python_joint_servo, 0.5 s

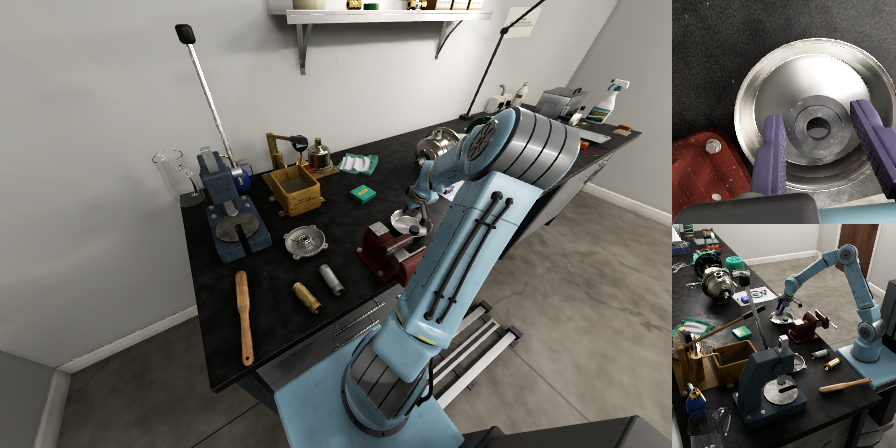R joints 77 29 31 109 -10 33 -48, 405 -394 990, 36 -7 -93, -19 -98 0, 44. Torso joints 514. Camera 10 142 1506, 62 -38 -69, -52 -85 0
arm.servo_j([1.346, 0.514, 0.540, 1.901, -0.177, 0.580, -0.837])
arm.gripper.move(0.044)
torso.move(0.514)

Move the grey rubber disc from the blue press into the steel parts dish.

arm.servo_j([1.312, 0.618, 0.513, 1.944, -0.147, 0.375, -0.788])
arm.gripper.move(0.043)
